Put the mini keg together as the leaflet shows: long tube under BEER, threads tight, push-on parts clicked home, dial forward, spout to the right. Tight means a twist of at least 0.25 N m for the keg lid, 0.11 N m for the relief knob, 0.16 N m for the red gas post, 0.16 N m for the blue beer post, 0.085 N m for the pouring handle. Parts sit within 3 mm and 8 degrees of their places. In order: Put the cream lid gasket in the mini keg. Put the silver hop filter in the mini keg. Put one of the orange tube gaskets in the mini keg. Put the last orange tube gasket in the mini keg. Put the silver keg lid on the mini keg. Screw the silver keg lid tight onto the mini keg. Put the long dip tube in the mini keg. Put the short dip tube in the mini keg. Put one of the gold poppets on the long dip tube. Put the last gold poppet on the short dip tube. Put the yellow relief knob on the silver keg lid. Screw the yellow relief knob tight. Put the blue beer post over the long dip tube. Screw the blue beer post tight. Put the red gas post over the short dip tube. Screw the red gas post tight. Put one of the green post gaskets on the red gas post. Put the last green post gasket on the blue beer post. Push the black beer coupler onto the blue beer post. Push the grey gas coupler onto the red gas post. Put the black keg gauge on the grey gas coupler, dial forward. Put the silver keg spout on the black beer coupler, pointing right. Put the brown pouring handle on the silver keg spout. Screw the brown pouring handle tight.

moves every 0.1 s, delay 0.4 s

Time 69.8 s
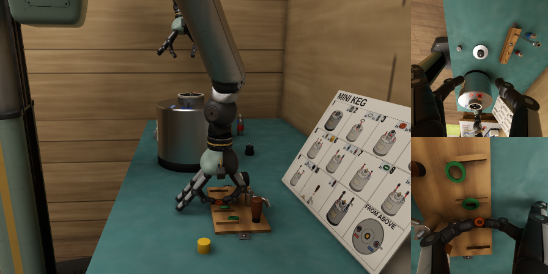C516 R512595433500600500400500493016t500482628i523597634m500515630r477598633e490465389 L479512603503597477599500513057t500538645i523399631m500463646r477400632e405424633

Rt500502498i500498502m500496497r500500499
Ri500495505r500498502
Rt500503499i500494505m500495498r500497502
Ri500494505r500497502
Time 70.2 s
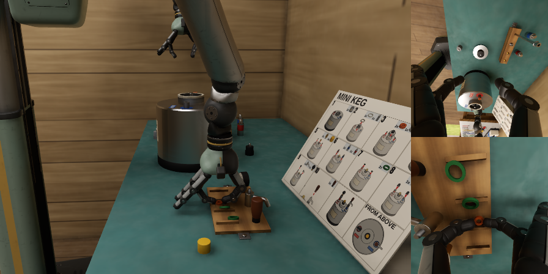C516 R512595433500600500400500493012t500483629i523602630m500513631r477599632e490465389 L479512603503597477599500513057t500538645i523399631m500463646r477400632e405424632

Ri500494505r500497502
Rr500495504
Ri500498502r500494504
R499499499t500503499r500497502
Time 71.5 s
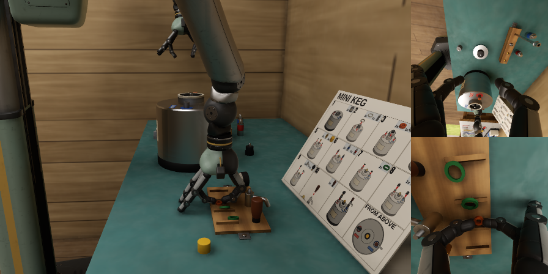C516 R511595433500600500400500493012t500483629i523592638m500513630r477589640e490465389 L479512603503597477599500513057t500538645i523399631m500463646r477400632e405424633

R499490500t500502499r500501500
R499490499
R499491500
R499492500i500503498r500501499
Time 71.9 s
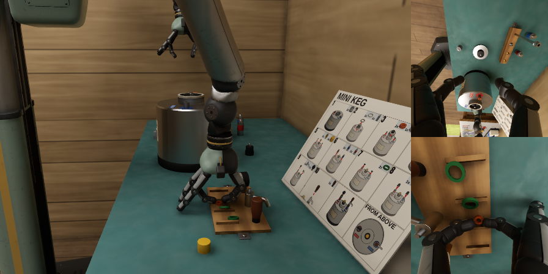C516 R512593433500600500400500493011t500484629i523593637m500512630r477590639e490465389 L479512603503597477599500513057t500538645i523399631m500463646r477400632e405424633

R499494500r500503498
hold
Rr500501499
Rr500502498
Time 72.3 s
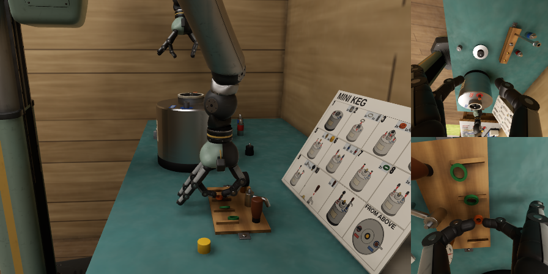C516 R511590433500600500400500493011t500484629i523594637m500512630r477591638e490462387 L479512603503597477599500513057t500538645i523399631m500463646r477400632e405424633

hold
Rr500499500
R499496500r500496502
R499491502
R496483509500498500500
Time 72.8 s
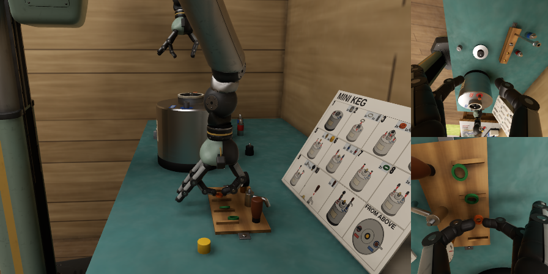C516 R511589433500600500400500493011t500484629i523596635m500512630r477595636e490462387 L479512603503597477599500513057t500538645i523399631m500463646r477400632e405424633

R491476521500496500500
R488471530500495500500
R487469534499494500500e513488515
R486468535499493500500e515488520
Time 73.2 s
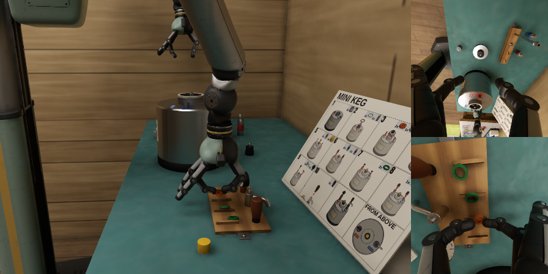C516 R511587434500600500400500493011t500484629i523596635m500512630r477591638e490460386 L479512603503597477599500513057t500538645i523399631m500463646r477400632e405424633

R486468536499493500500t500503499m500496498r500499501e515489522
R486468535499494500500i500499501e515489524
R486467535499494499500i500498501r500497502e516486527
R486468534499494500500i500497502m500495498r500496503
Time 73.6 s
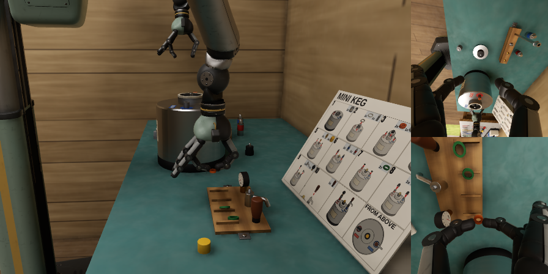C516 R506574447501600499401501484011t500484629i523596635m500512630r477591638e494455391 L479512603503597477599500513057t500538645i523399631m500463646r477400632e405424632

R486468536500494500500i500497502r500495503
R486468535500494500500t500504498i500494504r500494503
R486467535499493500500i500494504m500494497r500495503
R486468535499494500500i500494504r500496502e511475541 Le503499499
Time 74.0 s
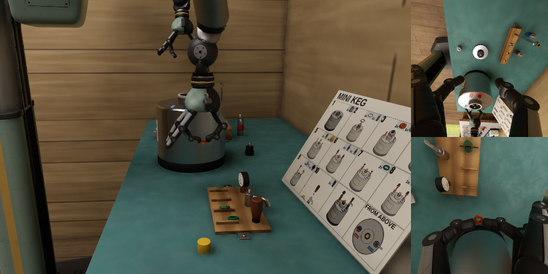C516 R500558465502600498404501473011t500484629i523594637m500512630r477588639e501450402 L479512603503597477599500513057t500538645i523399631m500463646r477400632e405424632

R486468534499494500500i500496502e508469544
R487471531500494500500e504468538
R489477526500494500500i500498501r500498501e500470535
R492488519500496500500i500496502e500483525
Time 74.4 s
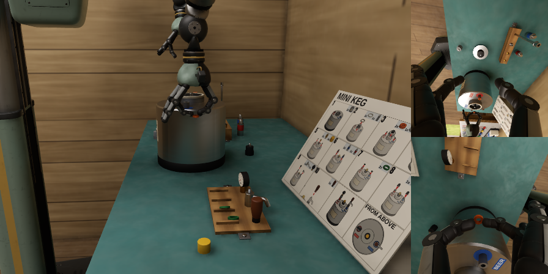C516 R494544481503600498407502464011t500484629i523588640m500512631r477583643e506442418 L479512603503597477599500513057t500538645i523399631m500463646r477400632e405424632

R494501512500498500500
R497510506t500505498i500496502r500498501
R499513501i500496502
R499510499
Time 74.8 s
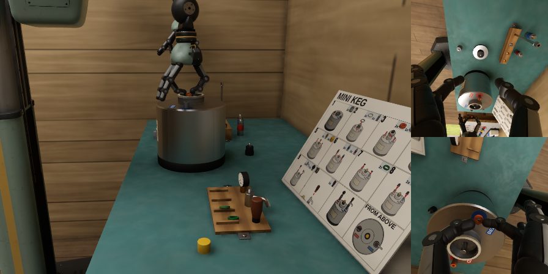C516 R490535492504600497410502457011t500484629i523585642m500512631r477581644e507430433 L479512603503597477599500513057t500538645i523399631m500463646r477400632e405424632

Ri500497501m500493497
hold
hold
hold
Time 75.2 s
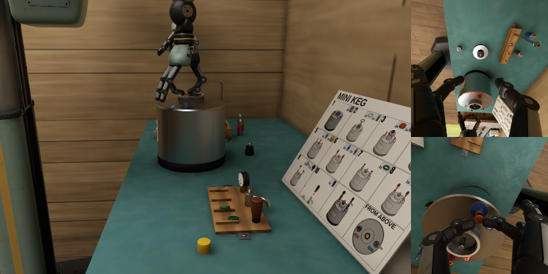C516 R489539495503600497410502456011t500484629i523580644m500512631r477579645e507433436 L479512603503597477599500513057t500538645i523399631m500463646r477400632e405424632

hold
hold
hold
R500500499
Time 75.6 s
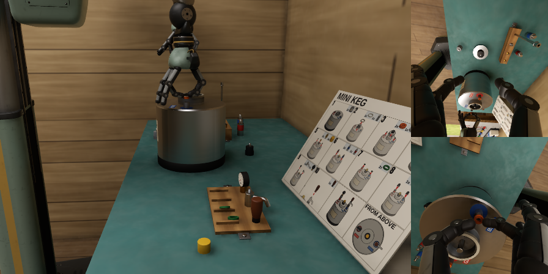C516 R489539494503600497410502456011t500484630i523578645m500512631r477579645e507433436 L479512603503597477599500513057t500538645i523399631m500463646r477400632e405424632

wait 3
R499503499
R499506500501500500500
R499506500
R499504499
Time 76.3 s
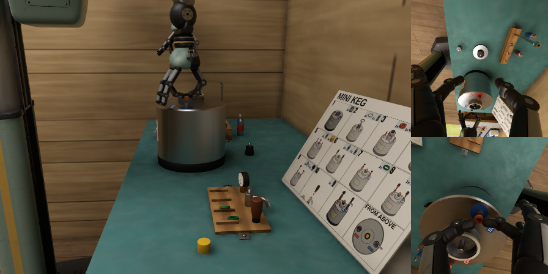C516 R489539495503600497410502456011t500484630i523578645m500512631r477579645e507434436 L479512603503597477599500513057t500538645i523399631m500463646r477400632e405424632

hold
hold
Rt500503498m500495497 L500505496501498500500
Rt500501499m500498499 L501513493502495500500
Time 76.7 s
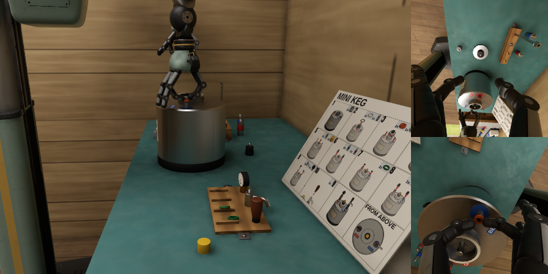C516 R489542495503600498410502456011t500484629i523578645m500512631r477579645e507435436 L479512603503597477599500513057t500538645i523399631m500463646r477400632e405424632

Rt500499500m500501500 L502526489503491501500
L503538486504487501500
Rt500499500m500502500 L503545483505485501500
R500498499t500498500m500502500 L503547482506484501500
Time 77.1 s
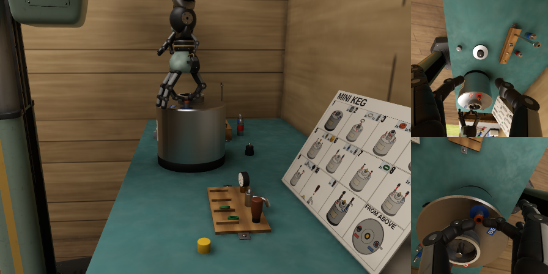C516 R489542495503600498410502456011t500484629i523578645m500512631r477579645e507436436 L479515602504598478599500517057t500538645i523399631m500463646r477400632e406425632

R500493498t500496500m500504500 L503547482506484502500e532515491
R502486496t500495500i500512494m500506500r500512494 L503547482505484502500e533521489
R511482488502499501500t500497500i500517491m500505500r500514492 L504546482505484502500e532528488
R522481479503497502500i500518489m500503500r500514492 L504547482505484502500e533531485
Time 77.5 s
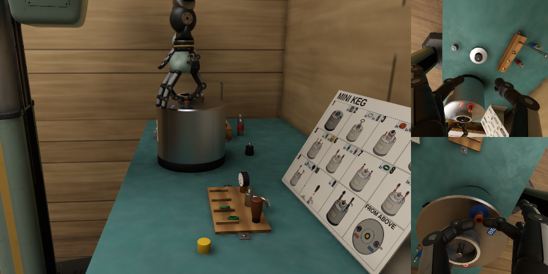C516 R489542495503600498410502456013t500483629i523578645m500513631r477579645e507435436 L481531596505599485594500535057t500538645i523399631m500463646r477400632e415431631

R531480471504497503500i500512492r500512491 L504545482504485503500
R535480467505497503500r500511492 L503541484504486503500
R536480467505496503500i500504497 L502532489503490501500
R535480467504496503500i500505496r500505496e485491459 L500525493502494500500
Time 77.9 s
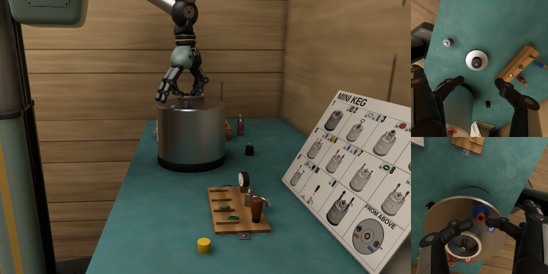C516 R494535490502600500411502455022t500479629i523594637m500519631r477591638e506431426 L483556589503600496580500560057t500538645i523399631m500463646r477400632e429442626

R535480468504497502500e485492467 L499519497
R535480469504497502500e486494473 L499514500500500500500
R536480468504496503500e487494477 L499508500
R536480468504496503500
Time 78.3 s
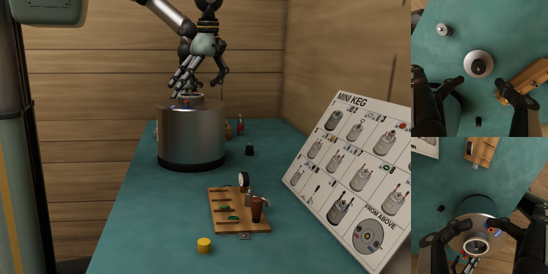C516 R510526476497600507414501450023t500479629i523600632m500519631r477602630e500427404 L484571583500600500570500572057t500538645i523399631m500463646r477400632e438452619

R534481469504497503500 L499499500
R531483472504497503500
R522488479502497502500
R513493488501498501500
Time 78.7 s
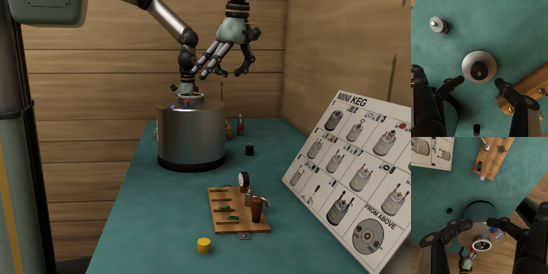C516 R524519464492599513416501446023t500479629i523602630m500519631r477603629e494424393 L484575583500600500570500572057t500538645i523399631m500463646r477400632e440455618

R505496495
hold
hold
hold
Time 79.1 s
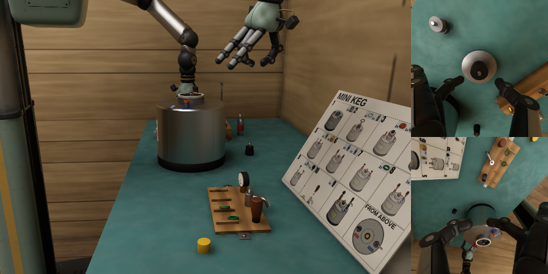C516 R536513453488598517419500442023t500479629i523602629m500519631r477603629e492423391 L484575583500600500570500572057t500538645i523399631m500463646r477400632e439455618

hold
hold
R499499501
R498499502
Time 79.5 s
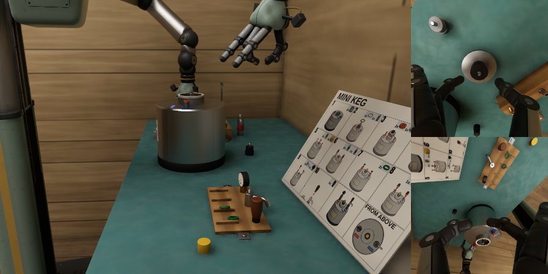C516 R537512452487598517419500442023t500479629i523602629m500519631r477603629e492423391 L484575583500600500570500572057t500538645i523399631m500463646r477400632e439455618

hold
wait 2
L498505499
L498512499
L498519500
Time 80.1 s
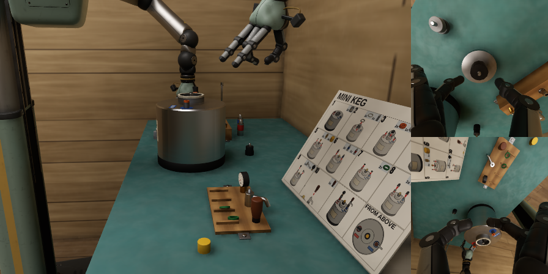C516 R537512453487598517419500442023t500479629i523602629m500519631r477603629e493423391 L484575583500600500570500572057t500538645i523399631m500463646r477400632e439455618

L499522500
L499519499
L499513500
L499506500
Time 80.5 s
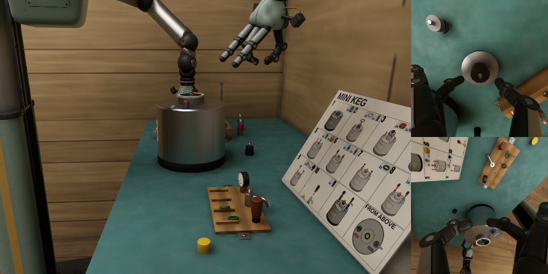C516 R537512453487598517419500442023t500479629i523602629m500519631r477603629e493423391 L484580583500600500570500572057t500538645i523399631m500463646r477400632e440458617

L499501500
hold
Lt500498500i500498498m500502500r500497497
Lt500495500m500505500
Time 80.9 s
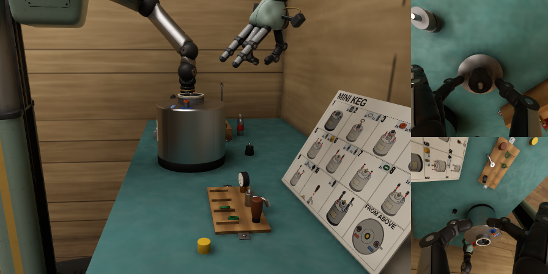C516 R537512453487598517419500442023t500479629i523602629m500519631r477603629e493423391 L484587583500600500570500572057t500538645i523399631m500463646r477400632e441462615

hold
Lt500495500m500505500r500497497
Lt500495500m500505500
Lt500495500m500505500
Lt500495500m500505500
Lt500499500m500505500
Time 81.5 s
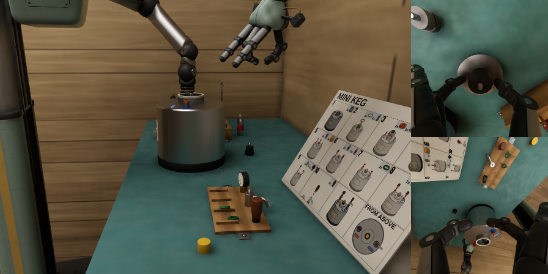C516 R537512453487598517419500442023t500479629i523602629m500519631r477603629e493423391 L484587583500600500570500572048t500534645i523400632m500468646r477401632e441462615

Lt500501500m500505500
Lt500495499i500498498m500507498r500497497
L499500500t500485496i500501500m500520494r500499500
Lt500476492i500503503m500531487r500503502
Lt500475492i500505504m500533486r500505504
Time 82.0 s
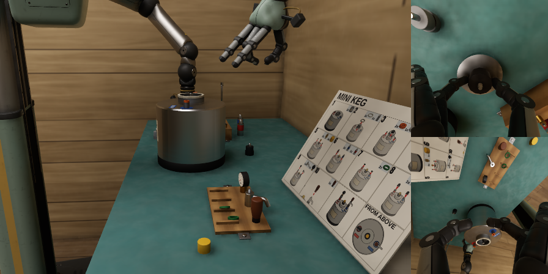C516 R537512453487598517419500442023t500479629i523602629m500519631r477603629e493423391 L484587583500600500570500572040t500531645i523401632m500474646r477401633e441462615

Lt500475491i500505504m500534485r500506505
Li500505504r500507505
Lt500476492i500505503r500506504
hold
Li500503502r500505503
